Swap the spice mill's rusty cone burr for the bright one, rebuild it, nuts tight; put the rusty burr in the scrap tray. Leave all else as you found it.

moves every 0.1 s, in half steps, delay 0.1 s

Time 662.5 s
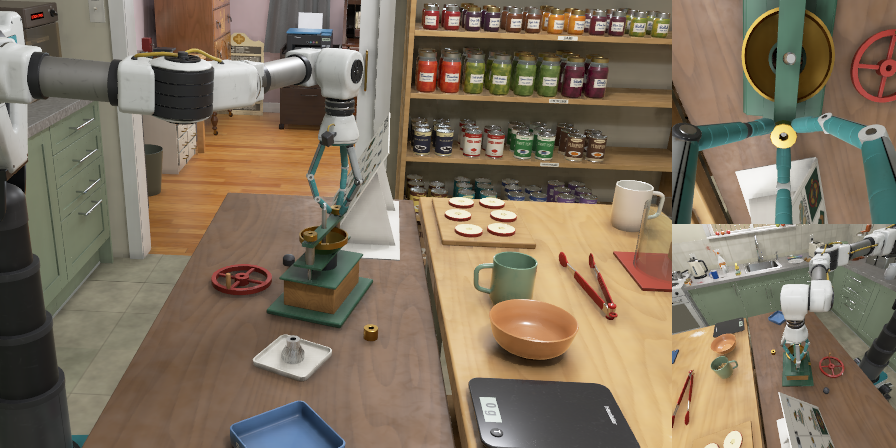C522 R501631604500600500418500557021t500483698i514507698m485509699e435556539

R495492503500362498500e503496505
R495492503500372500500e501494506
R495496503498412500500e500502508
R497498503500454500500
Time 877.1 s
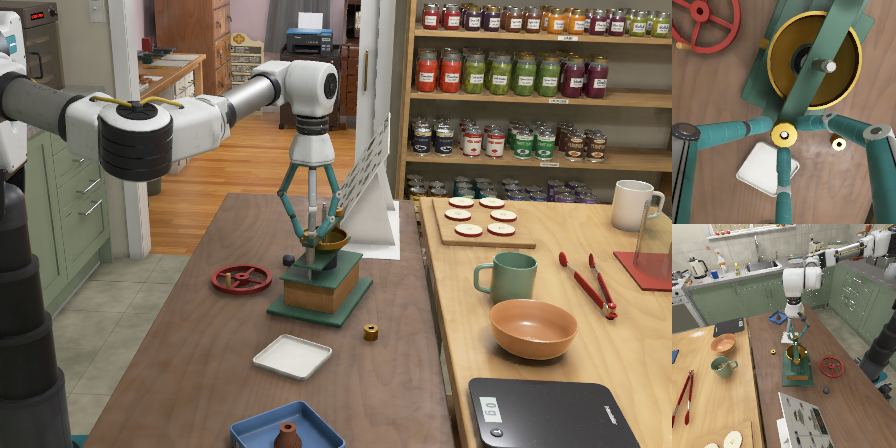C522 R489632568500600500597500476026t500481699i517510699m483510699e426568502

R498498502500482500500t500510497i487493496m512493496
R498498502500536500500t500519493i476486490m523487490
R497498503500570500500t500518493i478487491m521488492
R497496503500588500500t500519493i476486490m521485491e498506498
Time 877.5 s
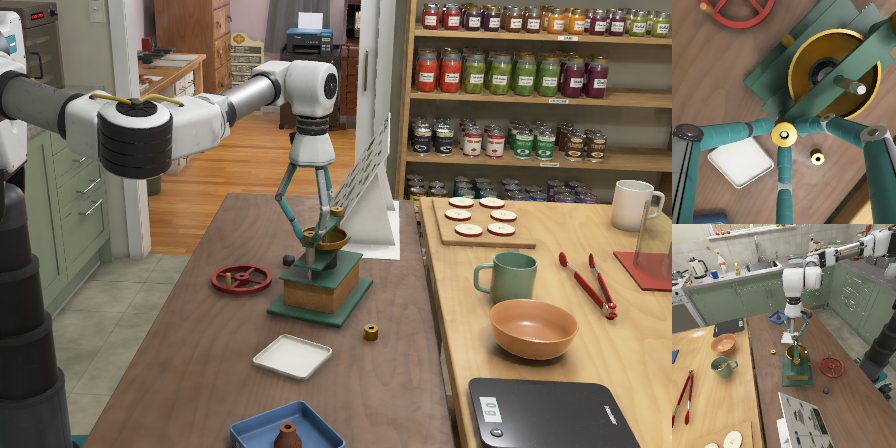C522 R489632568500600500598500478021t500483699i516508699m488511698e426569502

R497496503500578500500t500521492i471486487m521481489
R499496504500552500500t500523491i465487485m522478488
Rt500525490i460488483m522477487
Ri460492484m520477488
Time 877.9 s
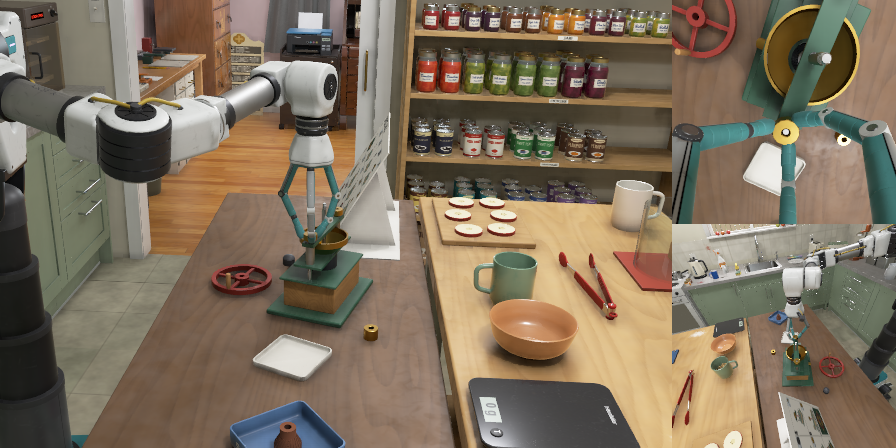C522 R488632568499600500585500447020t500484698i520504699m492511697e426569502

Rt500524490i459493484m518476488
hold
R501496506500506498500i459494484m518475488
R501496506500528498500t501525490i456494482m520473486
R501496506500554498500t501526490i455494481m521472486
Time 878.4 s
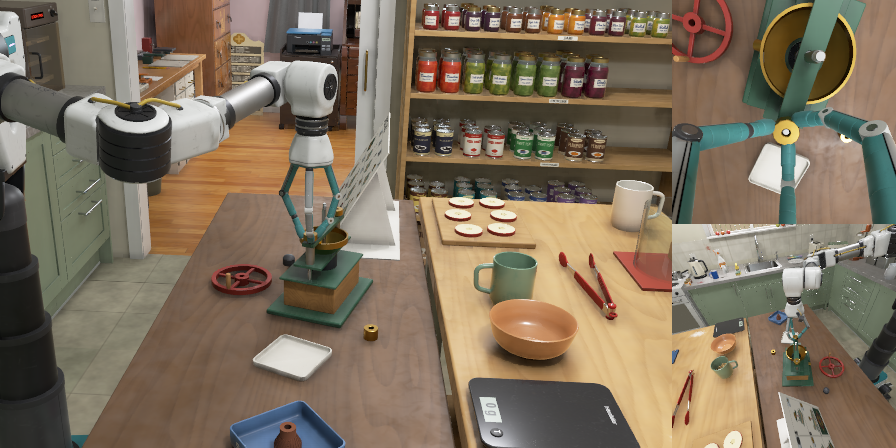C522 R488632568500600500584500445020t500484698i520504699m491510697e426570502

R501496506500554500500t501526490i454494481
R503496505t501526489i453495480
R500496500500516500500t501525490i456497481m525469483
R498496498t501524491i458500483m525468483
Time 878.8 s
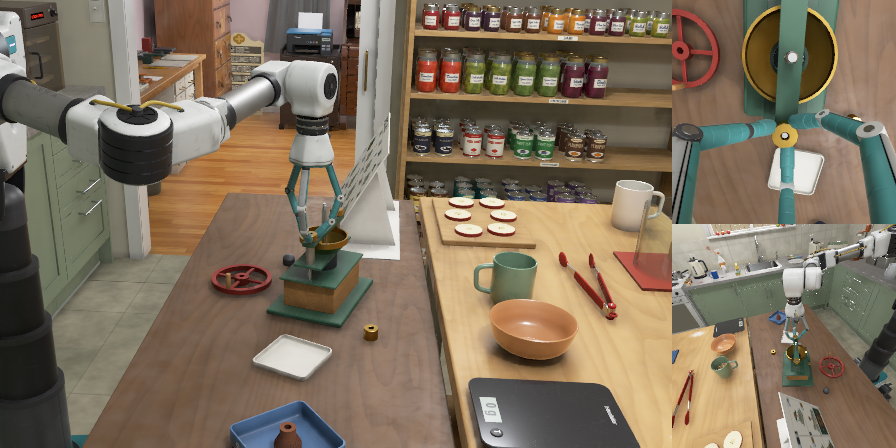C522 R489632569500600500568500426019t500485697i515502698m487512698e426571503

Rt501525490i457500482m526467482
hold
Rt501514495i475499491m517483492
R498496498500500500500t500501500i498500500m502498500
R498496498500498500500t500499500i501500500m499500500
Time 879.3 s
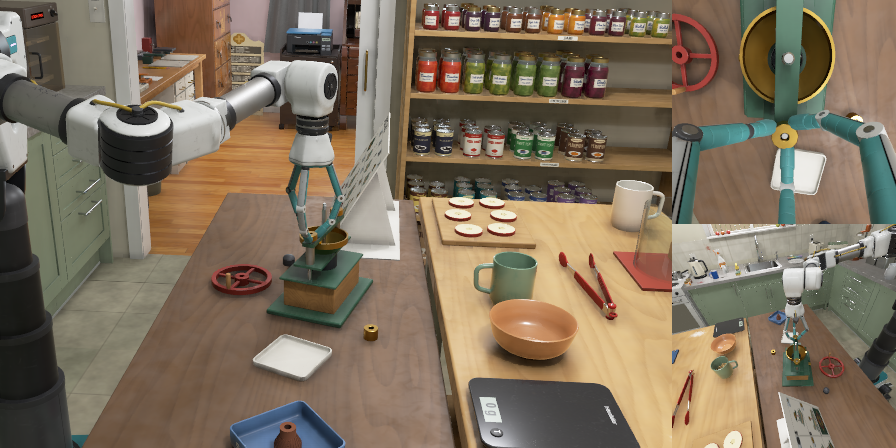C522 R489632569500600500567500426020t500485698i516503698m487512698e426571502

Rt500499500i501501500m498500500
Rt500499500i500502500m497500500
Rt500499500i500503500m497501500
Rt500494500i504507500m494502500
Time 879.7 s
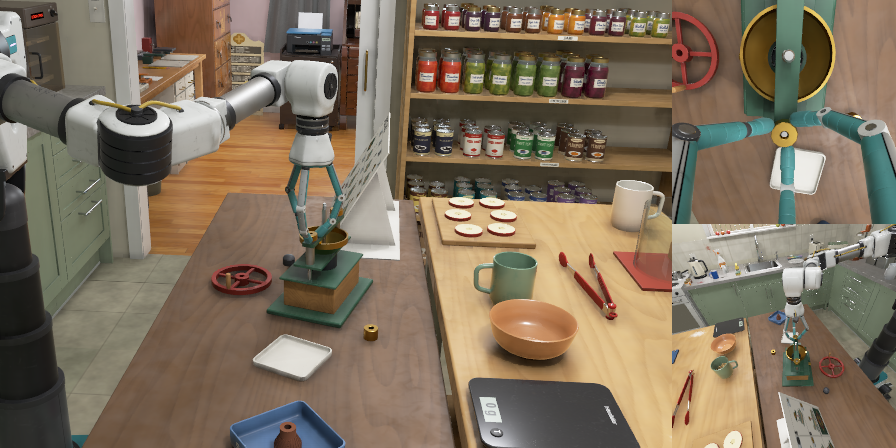C522 R489632569500600500568500426026t500481698i519503699m485513699e426571502

Rt500491500i505510500m494501500
Rt500494501m495500501
R497488503i501503501
R497470503
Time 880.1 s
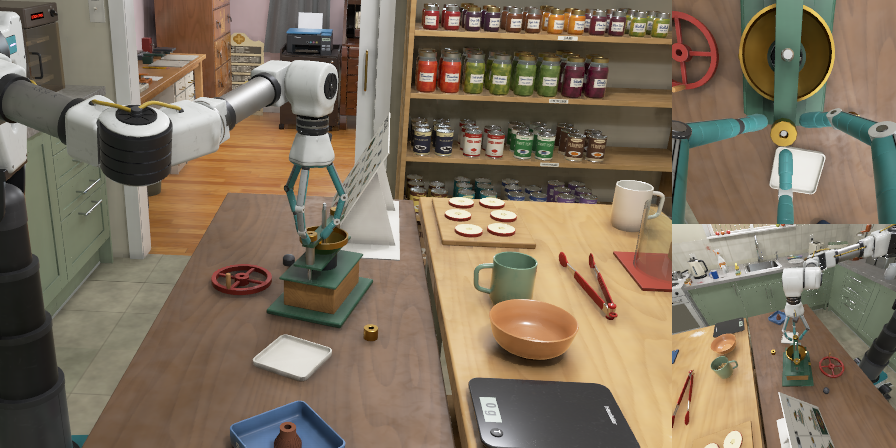C522 R489632568500600500568500426040t500473699i524513699m478514699e426571502

R499448506500480500500m499499500
R501428512500448500500e512458510
R506424525500416500500e517452521
R511430541500396500500e519450533
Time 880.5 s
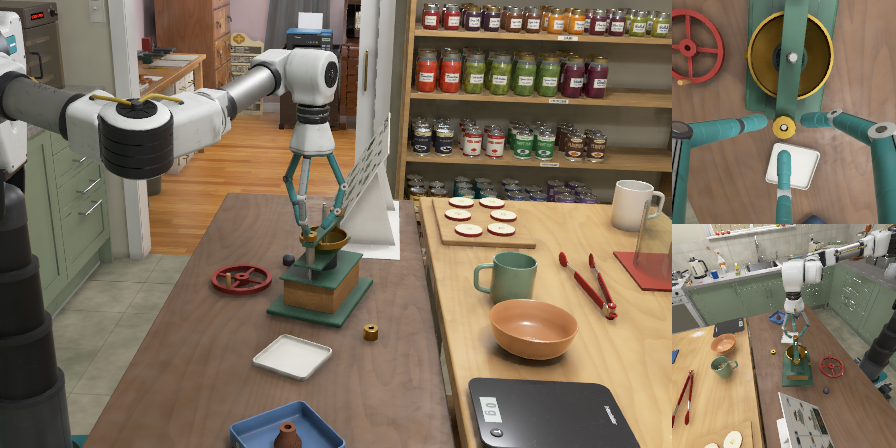C522 R489624569500600500579500439040t500474699i523513700m477513699e427565503

R516446554500384500500
R519460559500378500500
R518476564500374500500
R518486564500372498500
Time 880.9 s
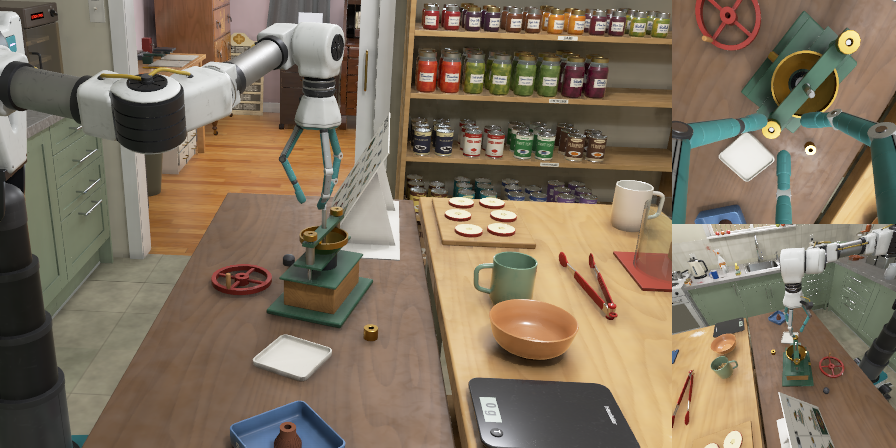C522 R492615578500600500600500501040t500474699i523513700m477513699e431559512

R518492566500372498500
R520494565500372498500e514484563
R520498565500372500500e513482567
R520502565500372500500e511482569
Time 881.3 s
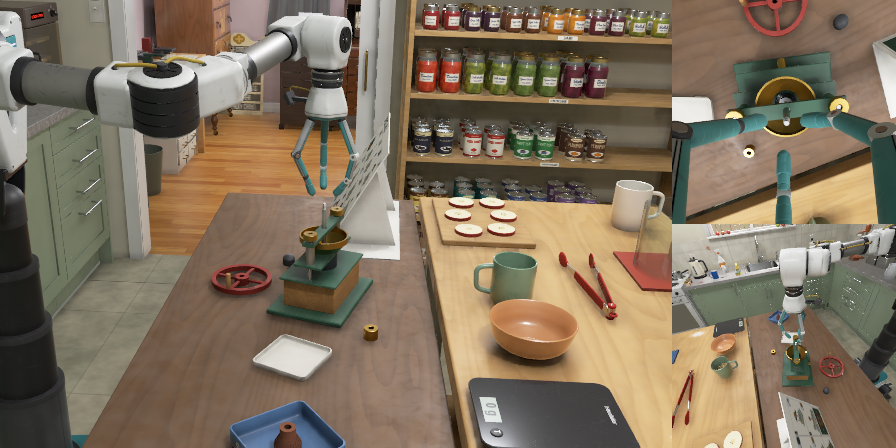C522 R496614588500600500572500569040t500474699i523513700m477513699e434556524

R520510565500374500500e507488570
R520518565500376498500
R517534558500386498500
R512546545500400498500
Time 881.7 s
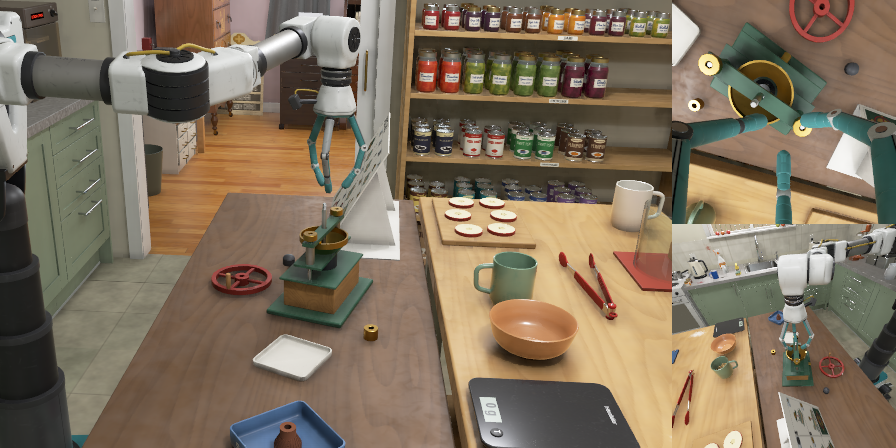C522 R500617600500600500499500600040t500474699i523513700m477513699e435555536

R506550527500422498500
R501544516502448498500
R499528506502472498500
R498514502500488500500
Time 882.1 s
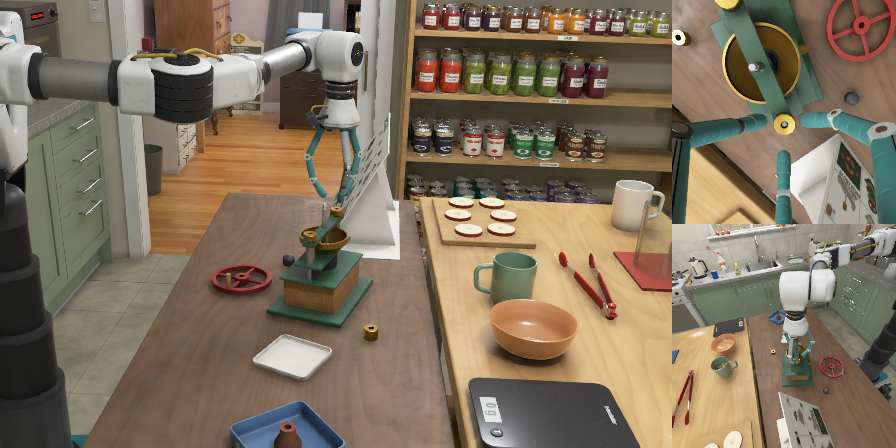C522 R501625604500600500464500593040t500474699i523513700m477513699e435559539

R498504500500496500500
hold
hold
hold
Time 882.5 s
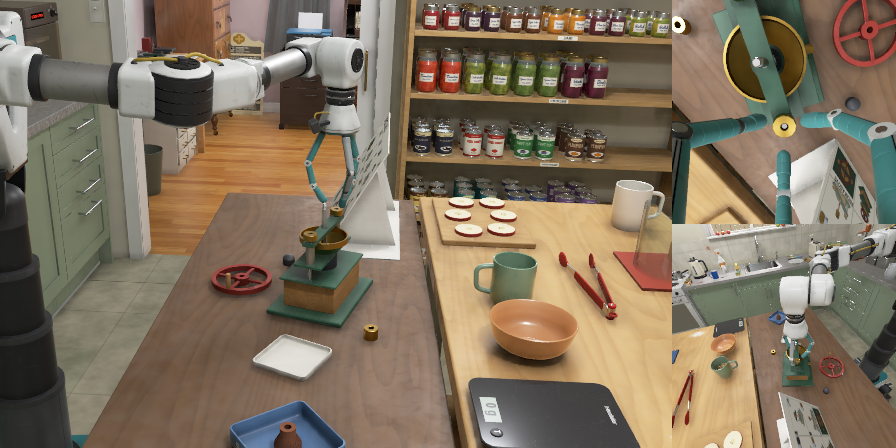C522 R501626604500600500462500592040t500474699i523513700m477513699e435559539

R497510503
R497524505t500502500i497499500m503499500
R495532505t500508500i495498500m504498500
R497530505t500504500i495498500m504498500
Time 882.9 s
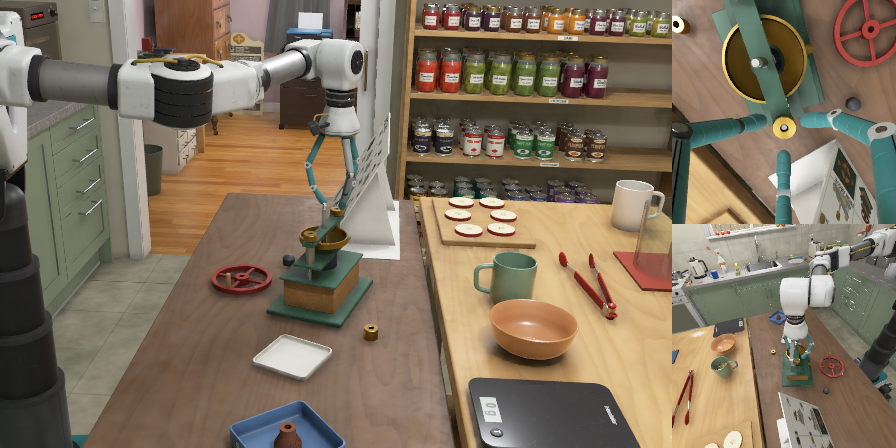C522 R501629604500600500462500592034t500477699i521512700m479512699e435561540

R497520503t500504500i495497500m504498500
Rt500504500i496498500m504498500
Rt500503500i496498499m504498499
Rt500511496i486492494m514492495
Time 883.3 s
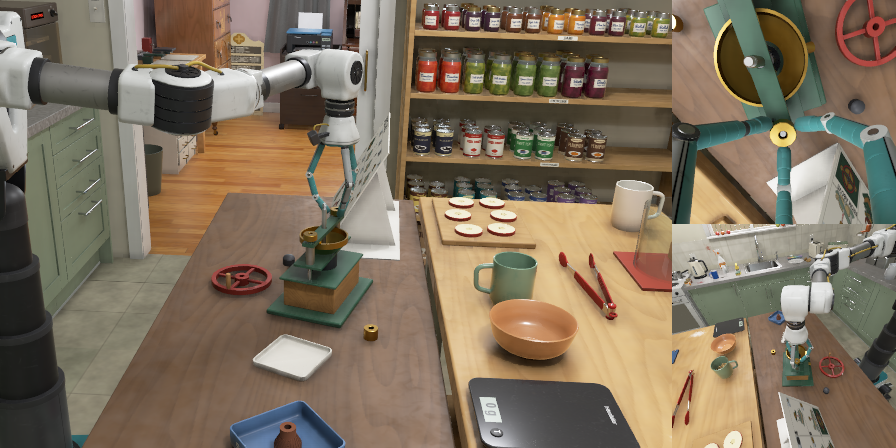C522 R501632604500600500462500592025t500481700i516509700m483510699e435562540

Rt500522491i473484487m526484488
Rt500528488i466480482m534480482
hold
hold
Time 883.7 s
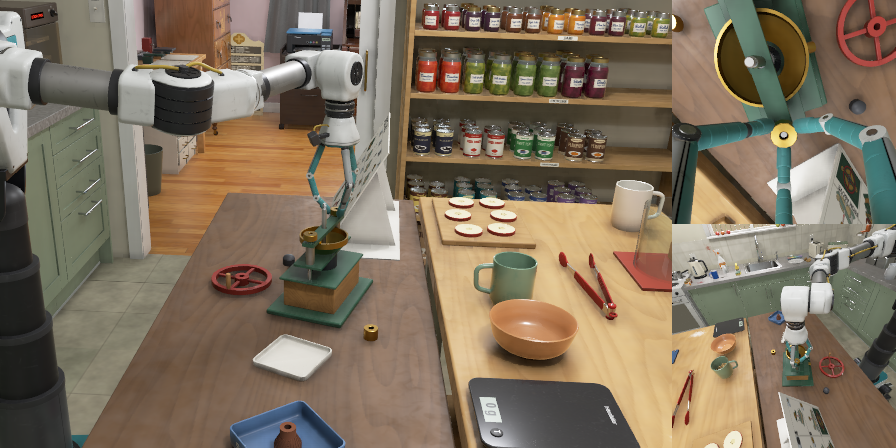C522 R501632604500600500462500592020t500483698i514508698m486508698e435562540

R495496503500532500500i465480482m533481484e501496504
R495496503500566500500
R495496503500592500500
R497496503500600500500
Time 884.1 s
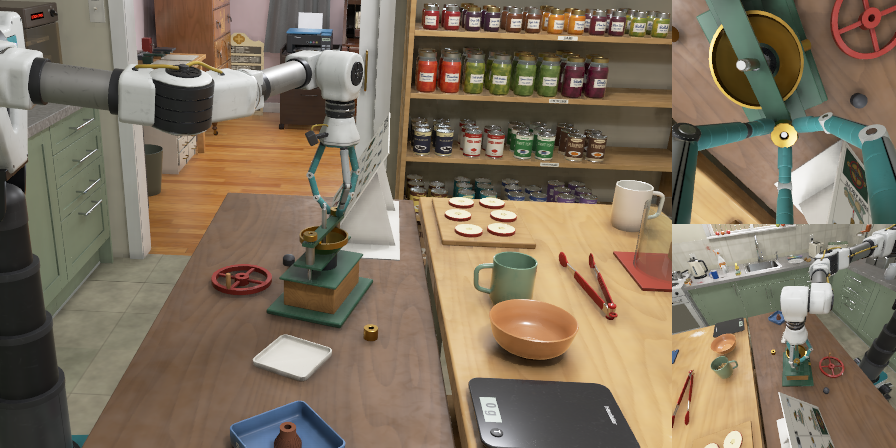C522 R501632604500600500483500599020t500483698i515505698m487510698e435562540

R497496503500602500500t500522492i467488486m527478486
R497496505500602500500t500525491i462490483m527473484e500504508
R495496505500604500500i460494483m523469484
R497496505500604500500t500525490i459497483m520466484
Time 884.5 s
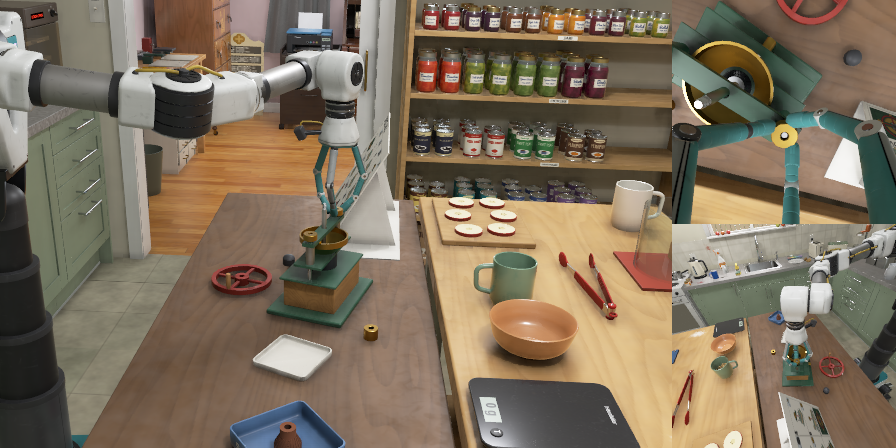C522 R501632604500600500541500591020t500484697i516498698m494516697e434564540

R497496505500604500500i459500483m519464484
R497496505500598498500i458501484m518462484
R497496505500570498500t501525490i458503483m518461483
Rt501525491i458504484m517459483
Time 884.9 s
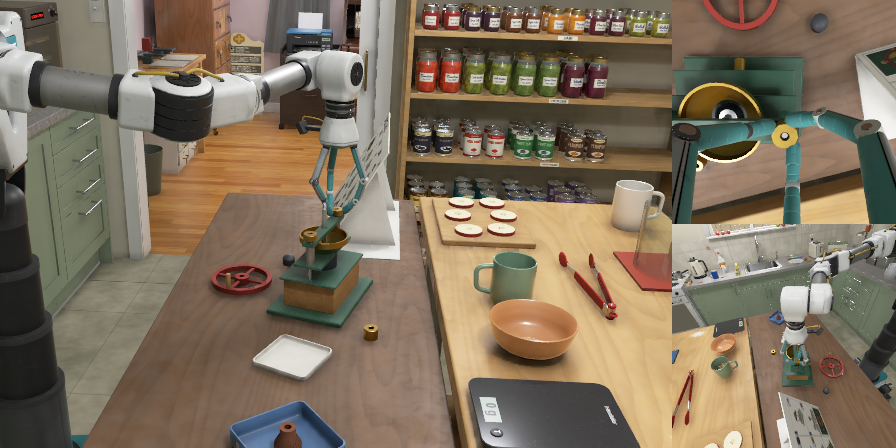C522 R501632604500600500586500551020t500484697i516499698m493515697e434566541

R497496505500516500500t501525491i457505484m517458483
R499496504500506500500t501525490i457506483m516457482
Rt501525490i456508483m516456482
Rt501525490i457509484
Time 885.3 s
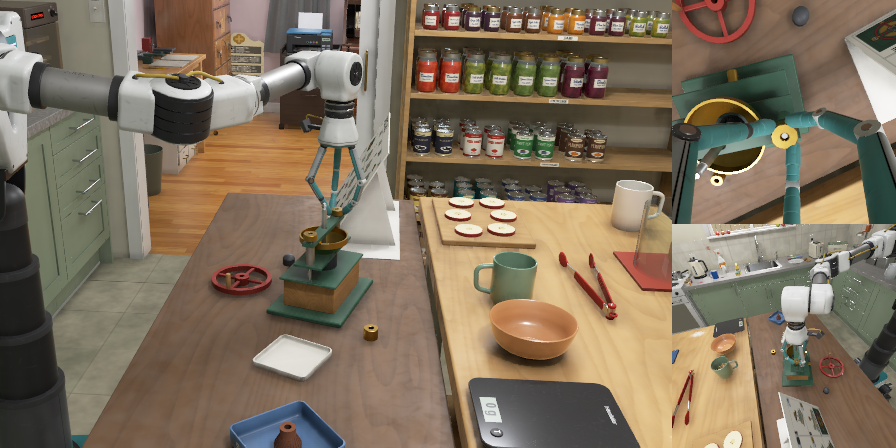C522 R501632604500600500589500545020t500484697i516499697m493515697e434566541

R498496502500510500500t501526490
R501496494500528500500t501524491i463510486e502494498
R502496491500534500500
hold
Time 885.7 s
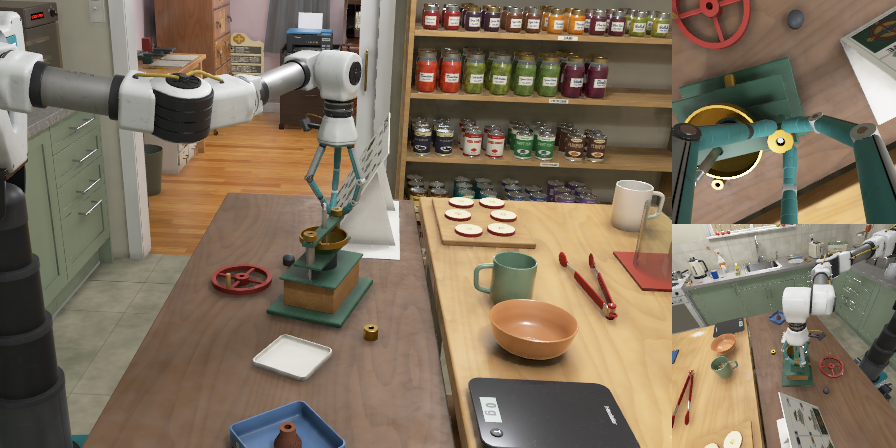C522 R501633606500600500593500538016t500486697i510498696m488515698e434566541

hold
R502496491
Rt501523491i465511487
Rt501522491
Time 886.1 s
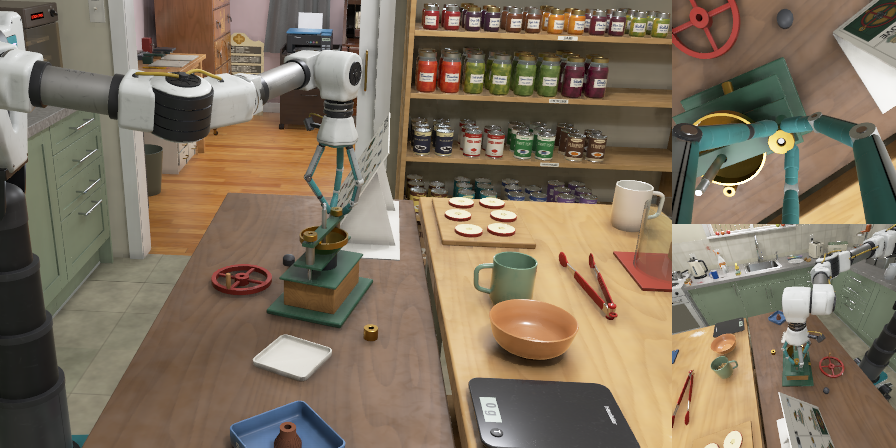C522 R501633606500600500595500531016t500486697i509497696m489516698e434566541

Rt501517494i475504491m520468487
Rt500506498i492501497m507490497
R502496491498498500500t500499500i501500500m500501500
Rt500499500i501501500m498500500
Rt500499500i500502500m497500500
Rt500499500i499503500m496500501
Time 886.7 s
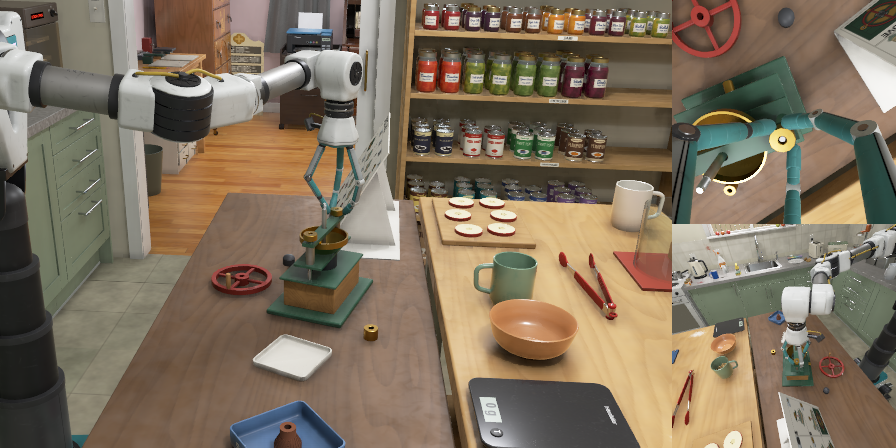C522 R501632605499600500595501532023t500483697i514497697m488518698e434565541

R499496496500500498500t500494500i503507500m493501500
Rt500490501i509513501m491499501
Rt500492502i511515502m493497501
Rt500497502i506512502m496496501
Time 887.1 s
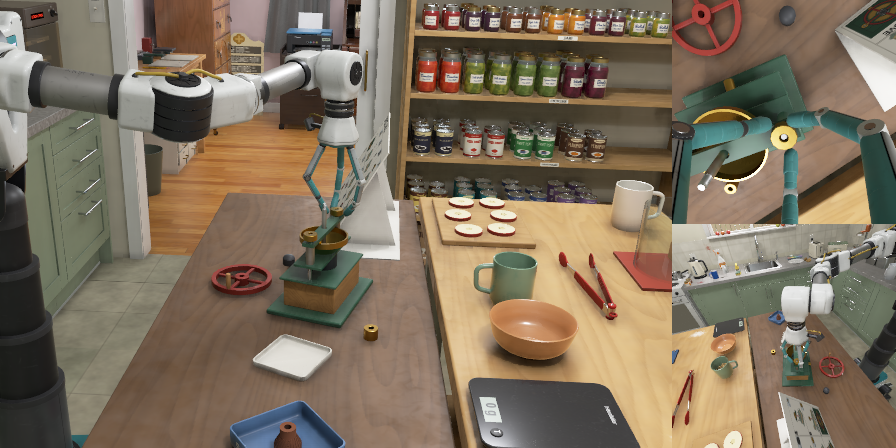C522 R501632604500600500595500531036t500475698i521507698m480517699e434565540

R498490502i501504501
R497474503i498500500m499498500
R500446498t500499500i499499500
R502418489
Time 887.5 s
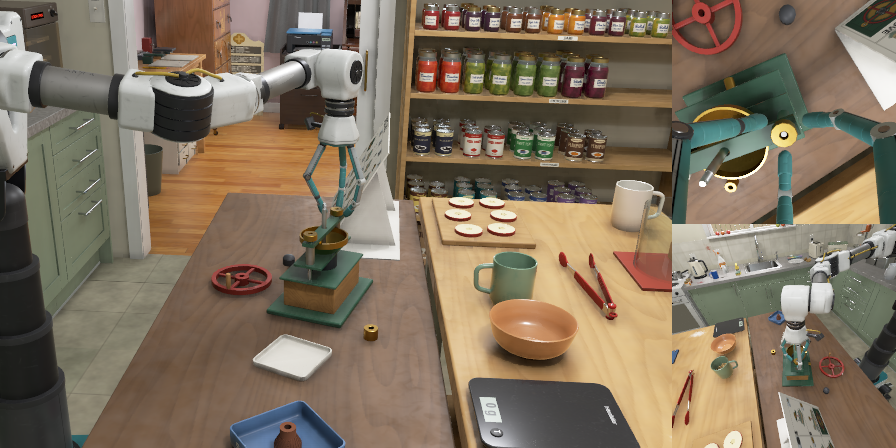C522 R501630604500600500595500531040t500474699i524513699m477514699e434564540

R507408468500498500500
R516418441
R525444409
R535470380e498478435
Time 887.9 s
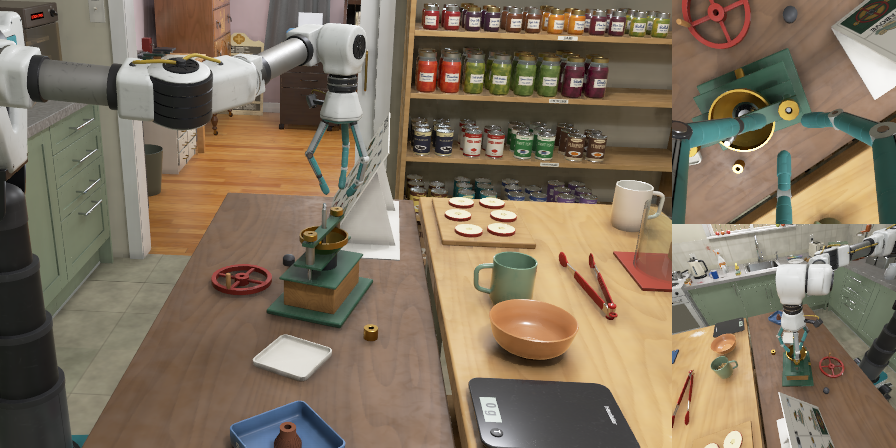C522 R503617598500600500595500532041t500473699i524513699m477513699e435558535

R539492362
R542508356500498500500
R541528358
R540552366
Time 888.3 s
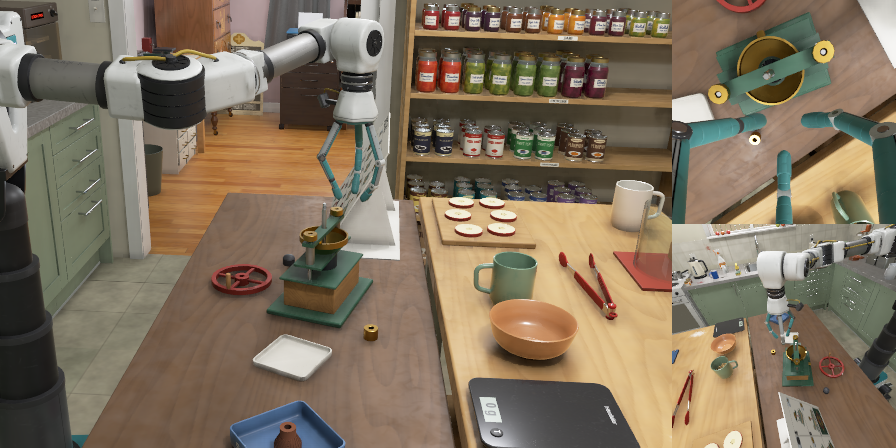C522 R511615575500600500594500533041t500473699i524513699m477513699e434557523

R534580382498498500500
R530604401
R522624423
R515638446500498498500e493556504
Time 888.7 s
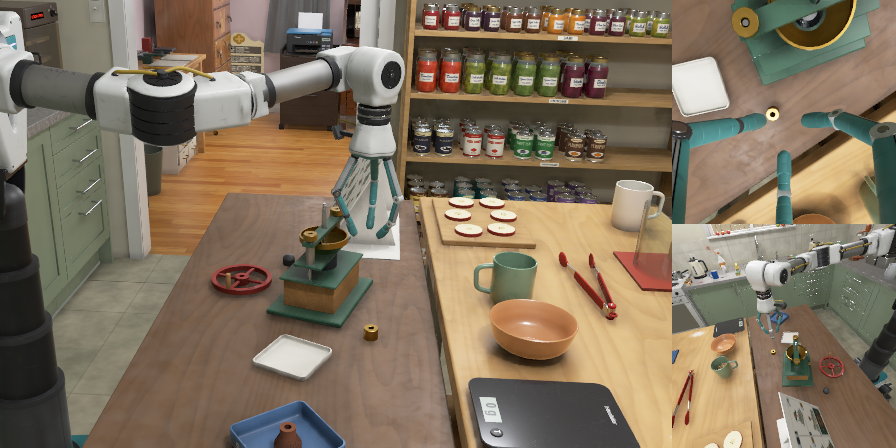C522 R517630555499600500594501534041t500473699i524513699m477513699e432564518

R508638463e493556514
R504628479e495552524
R500602490
R497574497
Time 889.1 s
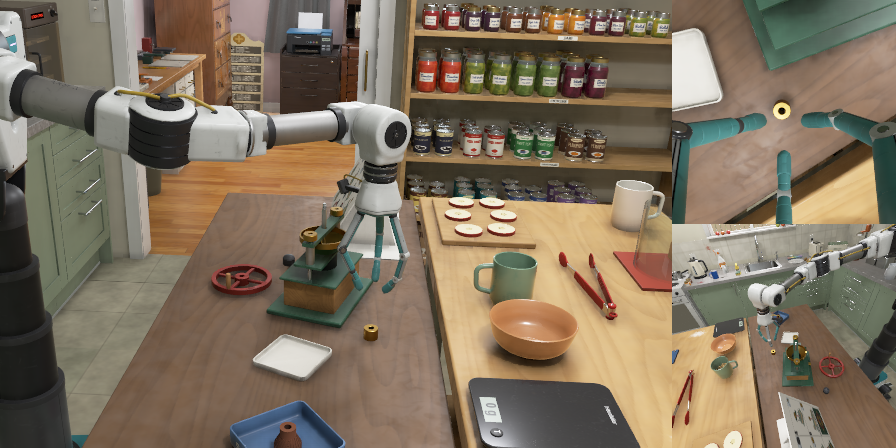C522 R519653548499600500594500535041t500473699i524513699m477513699e431573521

R496544501
hold
hold
hold
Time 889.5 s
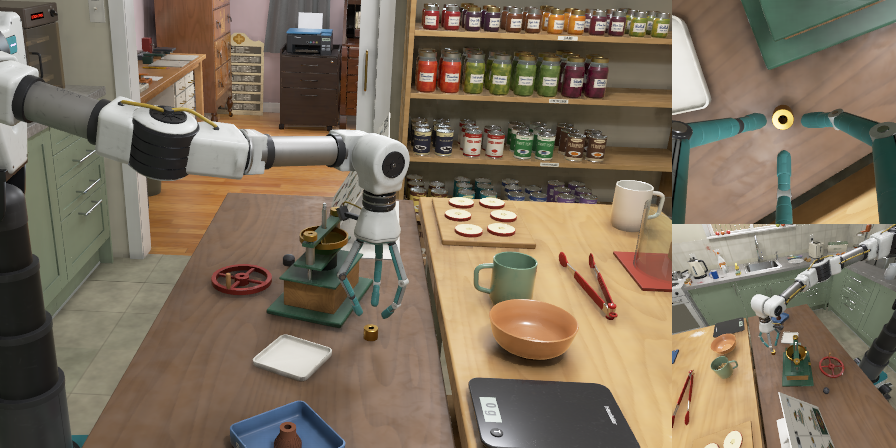C522 R519661548500600500594500535041t500473699i524513699m477513699e431575522

hold
hold
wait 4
R494508501
R494522501
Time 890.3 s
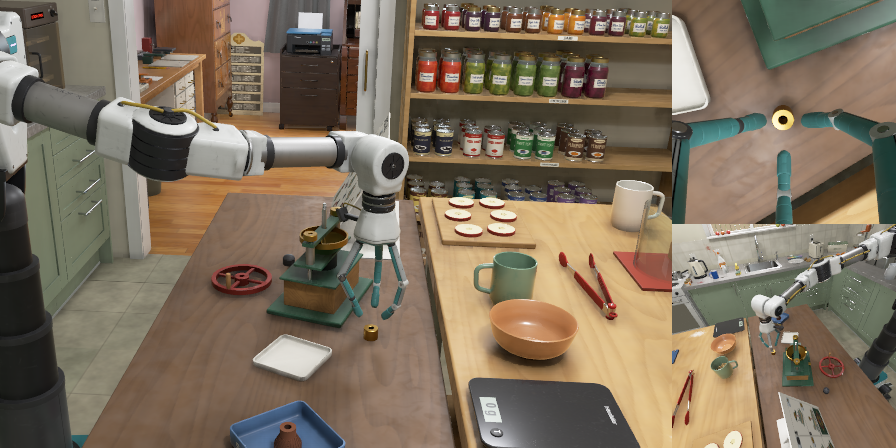C522 R519661548500600500594500535041t500473699i524513699m477513699e431576522

R492542502
R495550503t500502500i498499500m502499500
R495546503t500508500i493496500m507496500
R495534503t500501500i499500500m501499500
